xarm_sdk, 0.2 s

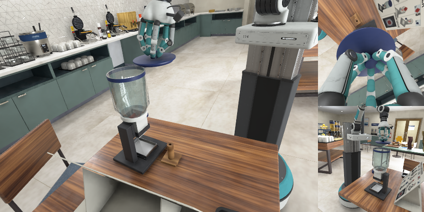R 712 -92 1211, 22 -14 -97, 44 -87 22, 21, tips 0 -17 146, 18 -6 147, 11 15 146, -11 16 147, -17 -5 146. Base. Camera 1093 397 1347, -54 -69 -48, -75 65 -10
arm.set_servo_cartesian([711.8, -92.0, 1210.7, 166.9, -7.8, 28.4])
arm.set_gripper_position(113)
arm.move_thumb(0.0, -17.3, 145.7)
arm.move_index(17.8, -5.8, 146.6)
arm.move_middle(11.0, 15.2, 145.8)
arm.move_ring(-11.5, 15.7, 146.9)
arm.move_little(-16.9, -5.2, 145.8)
base.move(0.0, 0.0, 0.0)

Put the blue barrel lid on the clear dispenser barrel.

arm.set_servo_cartesian([742.6, -133.0, 1207.2, 167.0, -7.7, 29.6])
arm.set_gripper_position(35)
arm.move_thumb(0.0, 6.1, 130.1)
arm.move_index(-16.3, 7.1, 119.6)
arm.move_middle(-10.0, -12.9, 120.0)
arm.move_ring(11.2, -14.5, 118.9)
arm.move_little(15.1, 6.5, 120.8)
base.move(0.0, 0.1, 0.0)
